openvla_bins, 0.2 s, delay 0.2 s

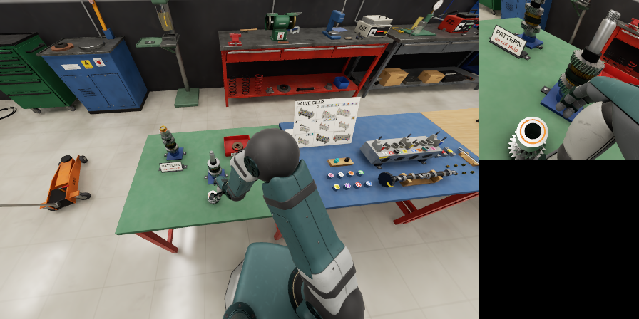R -116 163 832, -34 63 70, -18 -77 60, 72, tips 15 3 124, 21 91 125, 4 90 125. Base. Camera 841, 0 -62 -79

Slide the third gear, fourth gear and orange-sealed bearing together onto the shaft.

123 136 138 128 127 126 191 128 128 128 128 128 128 128 128 128 128 128 128
